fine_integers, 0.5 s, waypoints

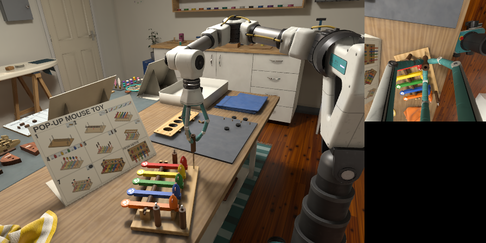R 475 -82 155, -1 4 -100, -77 64 3, 14, tips 0 -12 199, 11 7 198, -12 7 199. Base. Camera 313 690 612, 23 -87 -44, -97 -23 -4
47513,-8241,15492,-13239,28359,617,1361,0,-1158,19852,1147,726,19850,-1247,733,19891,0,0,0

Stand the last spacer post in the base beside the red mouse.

47542,-8203,14793,-13234,28355,611,59,0,-82,19511,-390,-29,19247,611,-214,19098,3,4,0
